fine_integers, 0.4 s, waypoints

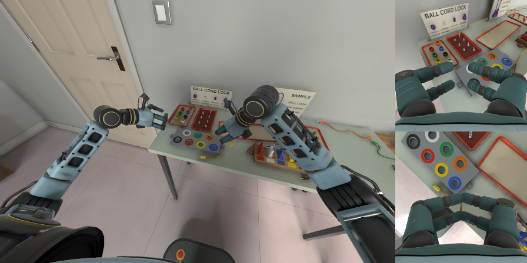R 506 -13 123, 26 27 -93, 68 -74 -2, 0, tips 19 -3 109, 19 6 111, -19 5 110, -19 -5 110. L 547 258 143, 72 -52 -47, -59 -81 0, 21, tips 19 18 109, 19 -19 109, -19 -19 109, -19 19 109. Base. Camera 131 19 512, 69 16 -71, 22 -97 0
50571,-1319,12263,-27366,-10578,-5227,0,1857,-318,10925,1857,577,11101,-1857,533,10961,-1857,-500,10980,54697,25817,14256,23324,-7589,14041,2065,1856,1806,10862,1857,-1879,10940,-1857,-1876,10931,-1857,1858,10936,0,0,0

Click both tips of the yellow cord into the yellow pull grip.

48291,6891,18901,-26212,-10712,-6839,0,1857,1050,9669,1857,-1573,8864,-1857,-1386,8966,-1857,1430,8947,54717,25806,14246,23320,-7591,14041,2032,1856,1732,10879,1857,-1859,10954,-1857,-1869,10940,-1857,1849,10944,16,-27,-1
